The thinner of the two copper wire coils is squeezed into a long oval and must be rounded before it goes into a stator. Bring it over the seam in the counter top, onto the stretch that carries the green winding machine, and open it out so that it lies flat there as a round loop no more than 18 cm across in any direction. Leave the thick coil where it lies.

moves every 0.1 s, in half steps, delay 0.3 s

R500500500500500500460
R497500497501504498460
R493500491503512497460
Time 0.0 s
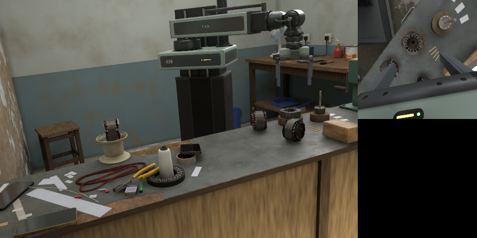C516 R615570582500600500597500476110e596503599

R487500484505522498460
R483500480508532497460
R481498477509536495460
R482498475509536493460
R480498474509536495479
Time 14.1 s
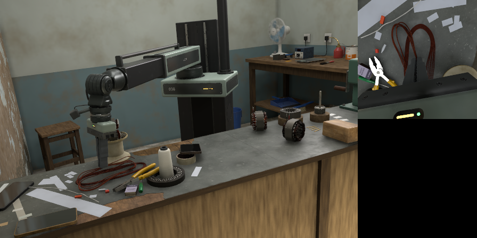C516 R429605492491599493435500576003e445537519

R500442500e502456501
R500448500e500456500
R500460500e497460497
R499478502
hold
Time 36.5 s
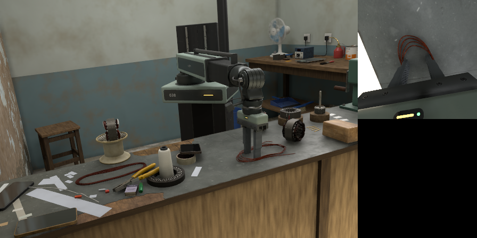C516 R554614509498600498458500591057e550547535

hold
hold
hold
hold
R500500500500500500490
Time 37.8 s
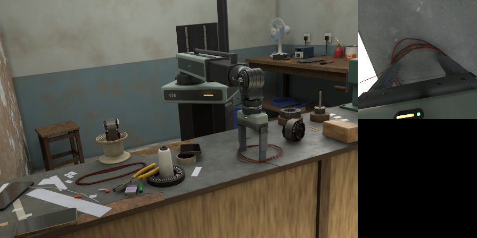C516 R554614509498600498458501591098e550547535

R500500500500500500490
R500500500502500501490
R500500500502500501490
R500500500500500500490
R499500502500502500471
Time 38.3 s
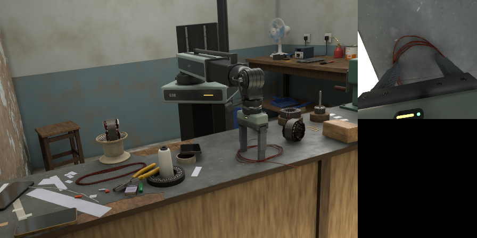C516 R554614509498600498458501591079e550547535

hold
R500500500500500500500
hold
hold
R500498500497500507500
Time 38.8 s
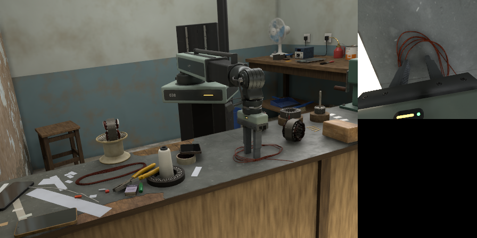C516 R554614509498600498459501591040e550547535

R500496500493500517500
R500492500489500526500
R500486500487500531500
R500480500486500533500
R500476500484498532500
R498476499487492525500
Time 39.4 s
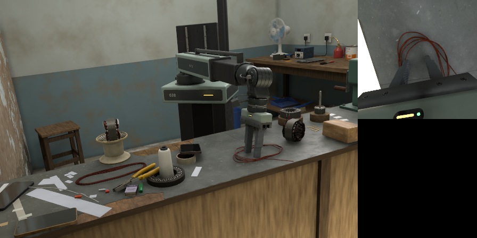C516 R554613509484598493459500591040e556547538

R494482498492482518500
R491490496495472511500
R488496497498466504500
R488498497500464500500
R488500497500462500500
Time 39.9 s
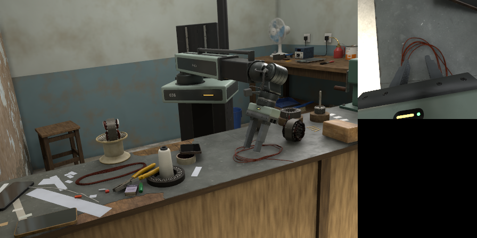C516 R554608509464591481453500588040e568547545

R488500497500462500500
R486500496500462500500
R489500495500464500500
R488498497500464500500
R490500498500464500500
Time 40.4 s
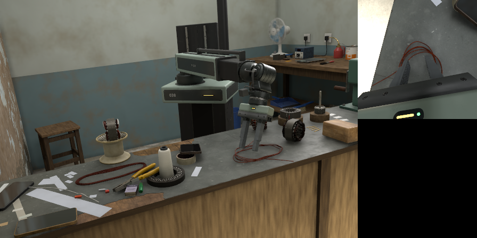C516 R551608508471591469426499568040e561547552

R488500497500462500500
R489500495500462500500
R489498495498464499500
R489498495498464499500
R488500497500464500500
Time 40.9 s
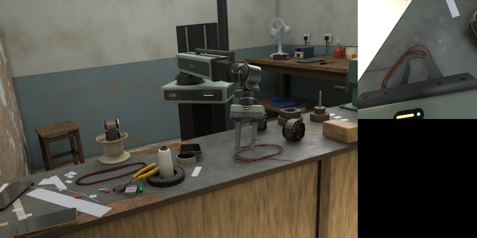C516 R547608507484591461406499535040e552547557

R488500497502464501500
R488500497500462500500
R488500497501462498500
R488500497500464500500
R489500495500464500500
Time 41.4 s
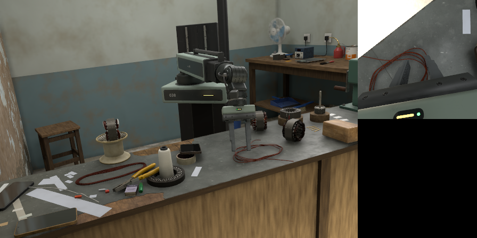C516 R544608506498591458400499502040e541547559

R488500497500464500500
R490500498500470500500
R494500500500478500500
hold
R498500499
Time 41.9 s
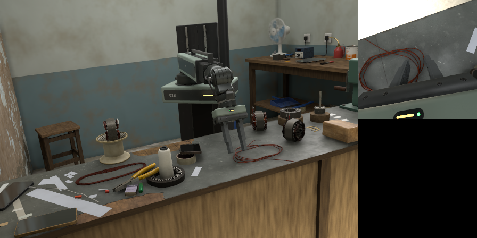C516 R541608506513591460405500468040e530547557

R498500499500500500500
hold
R500500500502500501512
R500506500507500503500
R499514502515500506500
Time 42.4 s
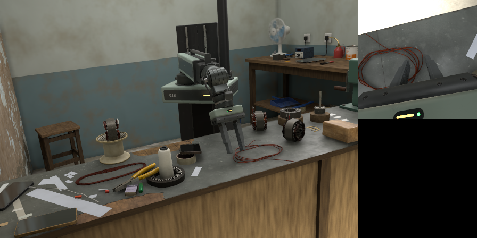C516 R540608505516591461408500462040e527547556

R500522500522500509500
R500524500529500512500
R498522499535500515500
R499514502535500515500
R499508502528500512500
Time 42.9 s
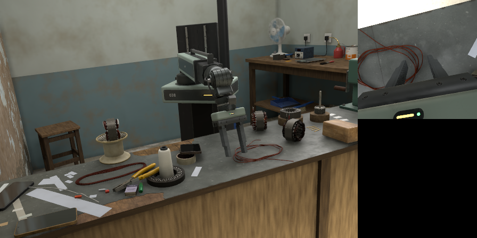C516 R540610506512595470408500462052e529547550

R500504500520500509500
R500502500511500505500
R500500500
hold
hold
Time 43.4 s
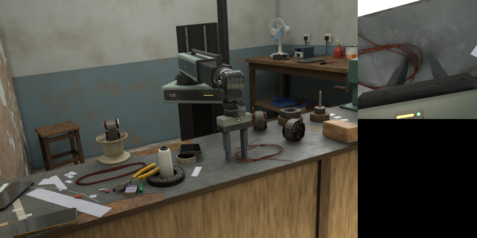C516 R540614506501600497408500462052e535547533

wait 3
R500500500
hold
hold
R500500500500500500460
R500500500500500500460
R500500500500500500460
R500500500500500500461
hold
hold
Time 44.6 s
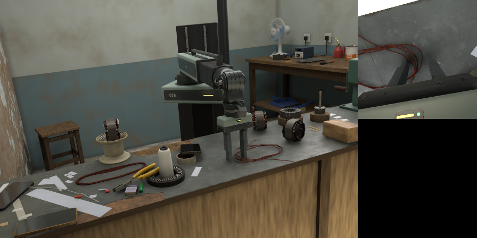C516 R540614506501600498408500462031e536547532

hold
hold
hold
hold
R510500498500494500500
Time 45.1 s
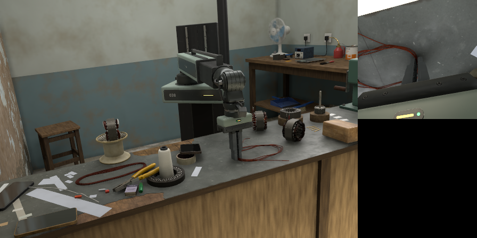C516 R540614506501600498408500462006e536547532

R522500494500488500500
R534500491500482500500
R543500490500476500500
R550500491500474500500
R550500491500474500500
R552500496500476500500
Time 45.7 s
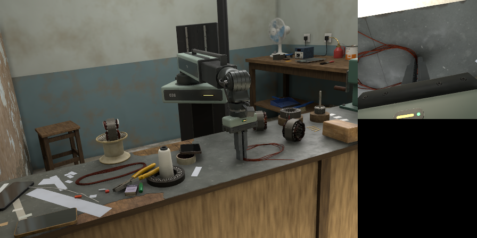C516 R545614504501600498412500452006e539547530

R553500503498478499500
R548500516499484497500
R543500527501492498500
R541500532
R538500533
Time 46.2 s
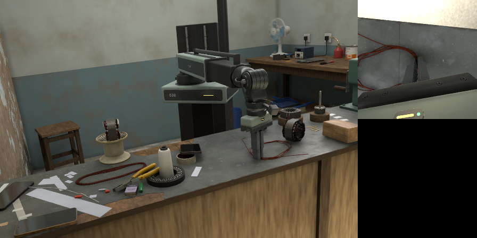C516 R559614503501600498425500434006e551547528

R531500530
R523500523
R512500512
hold
hold
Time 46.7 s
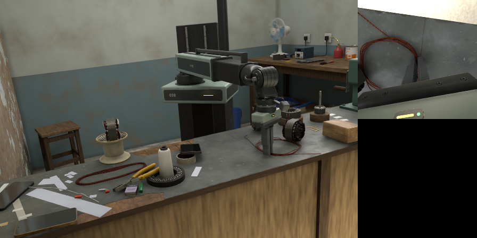C516 R568614511502600498426500433005e560547536

hold
R505500504
R509500508
R515500515500498500500
R520500519
R522500520
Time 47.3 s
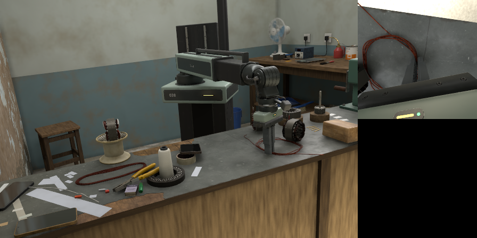C516 R570614513502600498426500433005e561547537

R520500519
R517500516
R512500512
R507500505
hold
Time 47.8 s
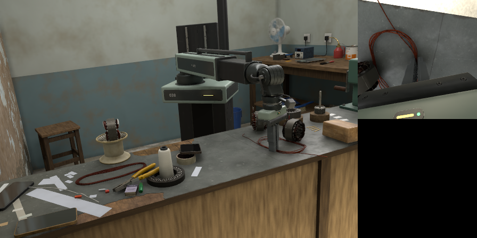C516 R575614517502600498427500432005e565547541

hold
hold
R489500491
R475500476
R460500461
R449500452500502500500
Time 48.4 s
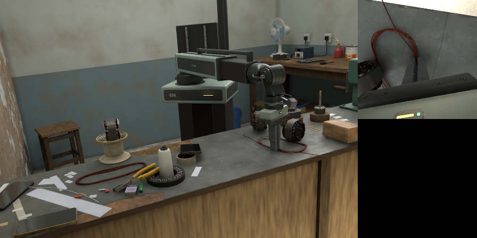C516 R576614518502600498427500432005e566547543

R447500456500510500500
R455500468500516500500
R463500480499524502500
R465500485499530502500
R468500489498532499500
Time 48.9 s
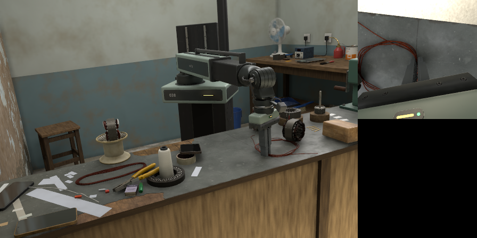C516 R566614509502600499425501434005e557547533

R470500489498532499500
R470500489500532500500
R470500489500532500500
R473500493499532502500
R477500497499532502500
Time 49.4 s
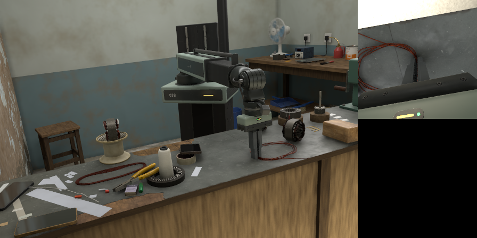C516 R556614504502600497409500459005e550547531

R485500500500530500500
R488500503500530500500
R489500506500532500500
R489500506500532500500
R489500506500532500500
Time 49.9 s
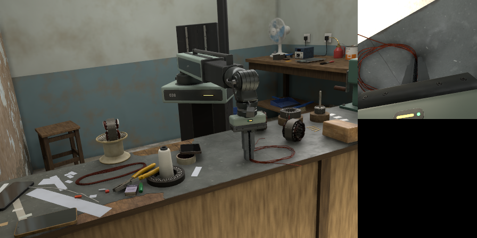C516 R550614503501600497401500484005e545547529

R489500506500532500500
R489500506500532500500
R489500506500530500500
R491500505500524500500
R494500504500518500500
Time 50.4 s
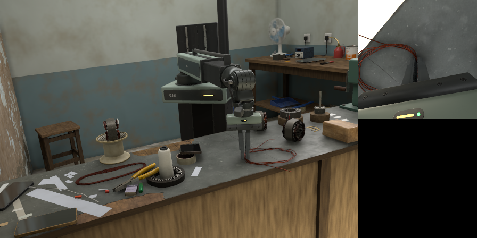C516 R547614505500600497401500517005e543547531

R497500501500510500500
hold
hold
hold
R511500505
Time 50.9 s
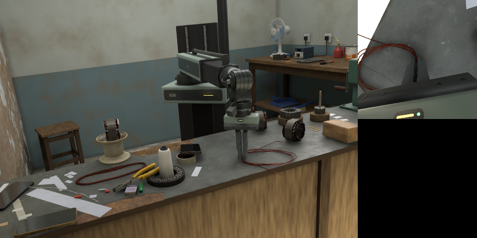C516 R545614506499600497406500533005e541547532

R518500508
R515500506
hold
hold
hold
R509500504
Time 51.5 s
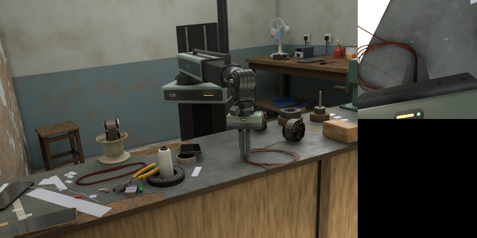C516 R548614507499600497406500534005e543547533

R517500505
R525500508500492500500
R525500508500486500500
R521500507500480500500
R514500502500474500500
R513500499500472500500
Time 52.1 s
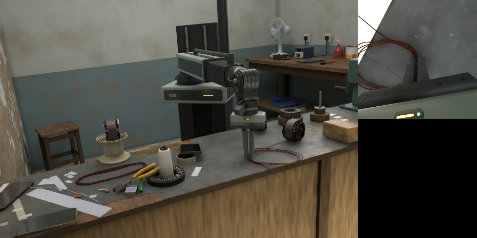C516 R552614508499600497405500530005e546547534

R513500499500474500500
R512500498500474500500
R512500498500472500500
R514500502500472500500
R516500503500474500500
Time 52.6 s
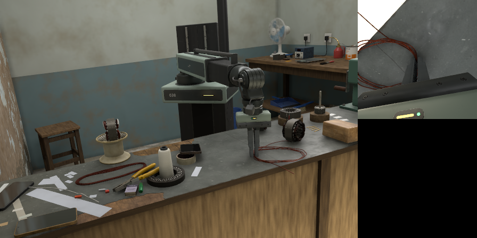C516 R556614509500600497400500510005e550547535

R518500503500474500500
R518500503500474500500
R514500504500480500500
R510500502500486500500
R506500502500492500500
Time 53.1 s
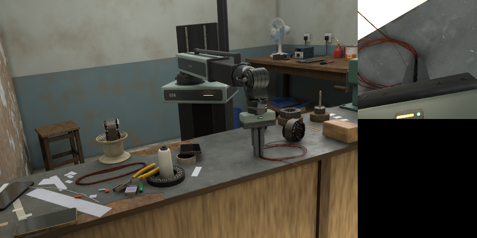C516 R560614509500600497402500482005e553547535

hold
hold
hold
R508500501502496501500
R517500505502490501500
R528500510501484498500
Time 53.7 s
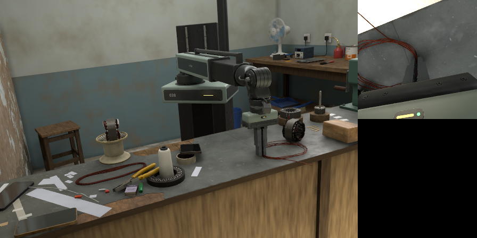C516 R562614509500600497404500473005e555547535

R535500515501480498500
R540500519500482500500
R537500524500486500500
R534500527500490500500
R530500526
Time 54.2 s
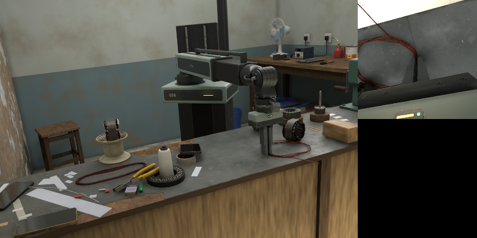C516 R567614511501600498407500463005e559547536

R525500524501498498500
R518500519
R509500508
R504500502500500500500
hold
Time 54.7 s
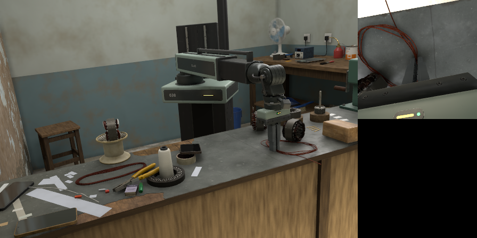C516 R576614518501600498410500455005e566547542

hold
R505500504
R509500510
R515500515
R519500517
